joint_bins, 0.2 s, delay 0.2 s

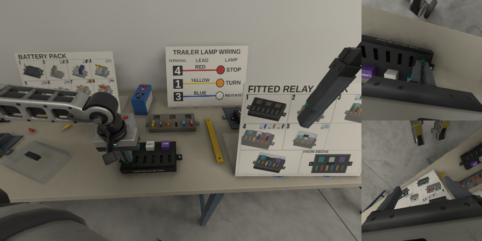R joints 137 44 -98 116 -49 97 -107, 309 -147 326, 0 0 -100, 0 100 0, 110. L joints 105 79 -122 138 -101 76 -98, 285 282 50, 1 0 -100, -39 92 0, 7. Torso joints 428. Base. Camera 118 29 447, 69 25 -68, 35 -94 0

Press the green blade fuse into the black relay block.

128 128 128 128 128 128 128 255 128 128 128 127 129 128 129 45 128 128 128 128
